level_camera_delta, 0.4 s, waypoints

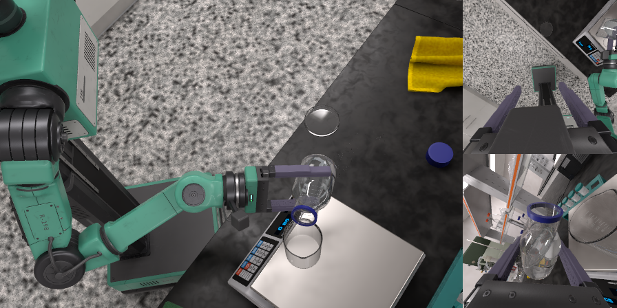R 47 765 319, 98 18 4, -15 91 -40, 69. L -136 529 635, 0 100 0, 13 0 -99, 80. Camera 1851, -13 88 46, 99 15 0

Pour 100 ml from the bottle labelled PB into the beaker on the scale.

R497491492514500496490 L500500501500500500500
